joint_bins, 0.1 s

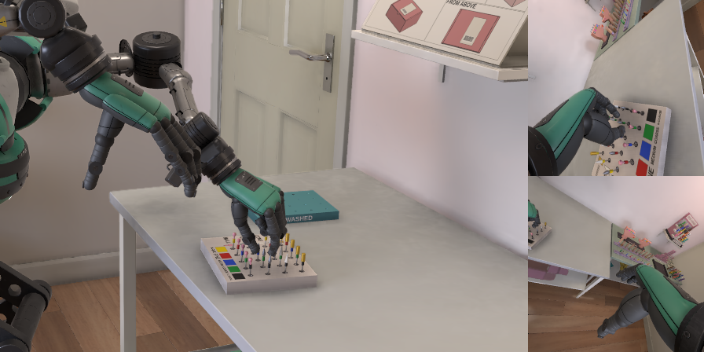R joints 69 130 -32 123 119 -65 9, 371 -418 293, 0 0 -100, 100 0 0, 96, tips 15 -12 123, 21 106 124, 4 106 125, -13 107 122, -28 104 102. L joints 110 24 -104 106 48 -62 61, 552 -38 58, 20 14 -97, -84 54 -9, 8, tips 15 -30 124, 15 -63 126, 6 -44 75, -10 -41 66, -22 -39 59. Torso joints 160. Camera 438 -1421 614, 8 95 -30, 100 -7 4

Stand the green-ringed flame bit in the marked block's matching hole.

128 128 128 128 128 128 128 255 128 128 128 128 128 128 128 128 128 128 128 128 128 128 128 134 136 130 132 136 128 121 75 128 132 128 128 125 128 128 128 128 128 128 128 128 128 128 128
